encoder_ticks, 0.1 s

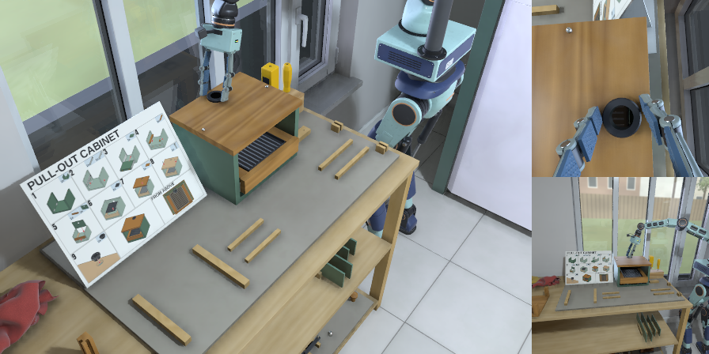R joints -54 62 30 43 -15 61 -34, 299 710 244, -9 36 -93, 97 24 0, 56. Torso joints 423. Base. Camera -658 1605 1119, 48 -56 -68, -76 -65 0
1439,2757,2393,2539,1881,2740,1663,56,423,0,0,2048

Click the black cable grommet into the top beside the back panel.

1439,2762,2393,2535,1882,2742,1662,49,422,0,0,2048
